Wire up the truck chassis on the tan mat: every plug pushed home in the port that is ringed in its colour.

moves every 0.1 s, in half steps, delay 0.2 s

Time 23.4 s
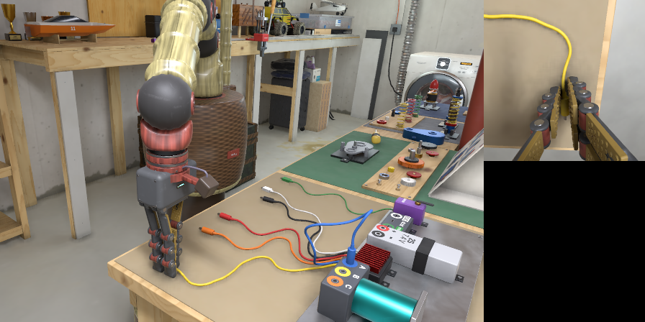C520 R470601393499600501448500414010e466497492

R542410493471502458500
R565392486465502450500
R586390477465500450500
R600398471465500450500
R610410466467500451500
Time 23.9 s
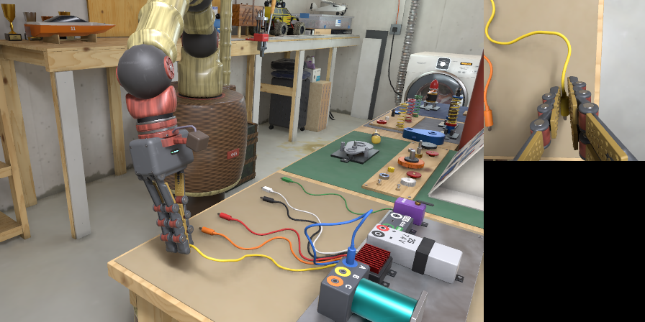C520 R476589392520597485447498415010e461478501

R615420463467502451500
R622426461466502453500
R626440462467500451500
R629456459463500448500
R620488460462500445500
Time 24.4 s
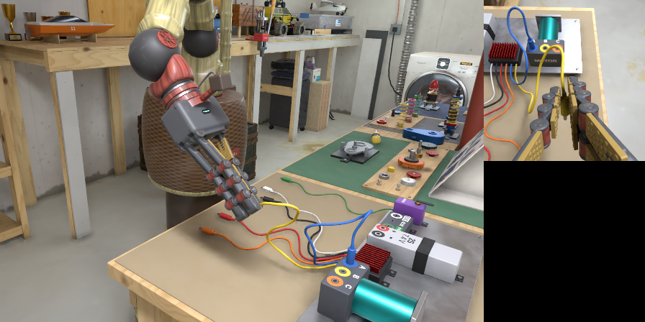C520 R506565382559569458444497417010e463472508

R606518466460502444500
R578542477463502448500
R545556490467502455500
R516552501474502467500
R502542507483502478500
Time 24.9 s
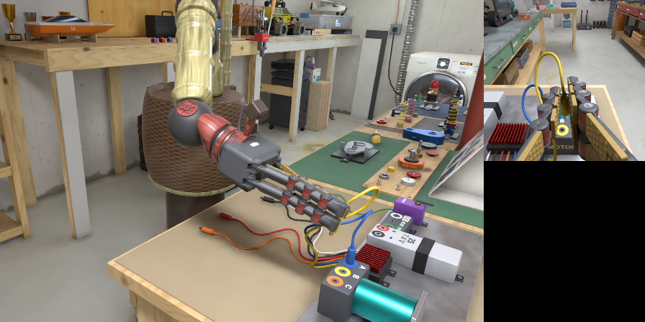C520 R534565373580523444443498418010e470497504

R500520506491502487500
R500506506
hold
hold
hold
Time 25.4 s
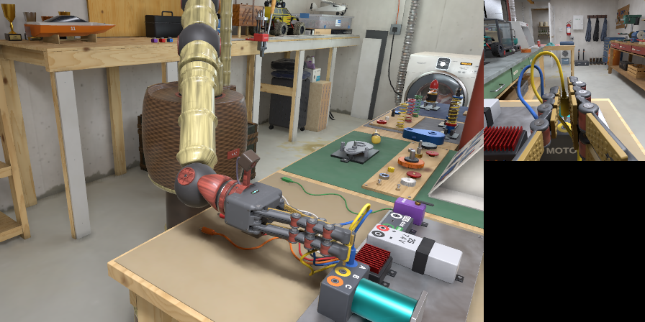C520 R536575373581501441441498419010e471516503

R501502504
R499508504498500499500
R499510504
R499508504
R501504504
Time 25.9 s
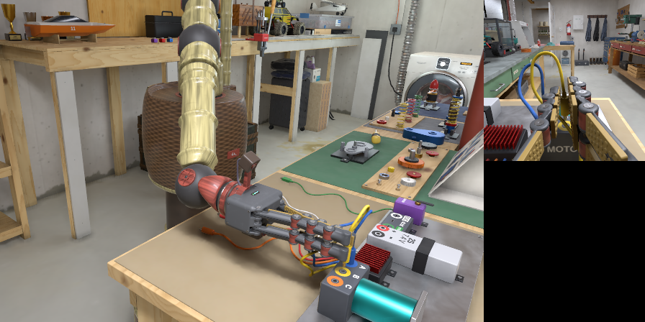C520 R536576373581501441441498419010e471517502

R501508504
R501512504e502530494
R498518506501500502500
R498524506503500503500
R500526506505500504500
